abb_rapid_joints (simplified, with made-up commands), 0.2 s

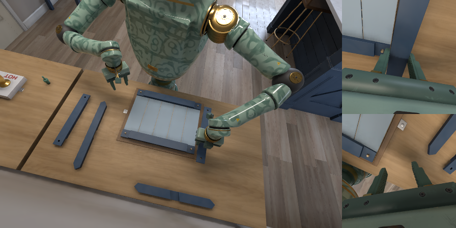R joints 54 31 -72 129 110 -135 78, 304 -99 128, 1 0 -100, 87 -50 1, 56. L joints 64 78 -85 112 98 -83 -105, 362 403 83, 1 1 -100, -24 97 0, 39. Torso joints 412. Base. Camera 654 300 794, -45 -13 -89, -46 88 10
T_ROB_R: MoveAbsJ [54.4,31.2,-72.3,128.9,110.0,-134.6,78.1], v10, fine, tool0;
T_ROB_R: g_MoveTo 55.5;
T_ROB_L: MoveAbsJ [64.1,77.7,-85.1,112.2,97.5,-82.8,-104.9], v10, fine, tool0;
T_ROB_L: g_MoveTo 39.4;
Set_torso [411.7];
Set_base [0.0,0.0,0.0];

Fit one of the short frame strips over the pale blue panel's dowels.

T_ROB_L: MoveAbsJ [62.7,76.8,-86.1,119.7,94.1,-84.1,-94.4], v300, fine, tool0;
T_ROB_L: g_MoveTo 23.5;
Set_base [0.0,-0.1,0.0];
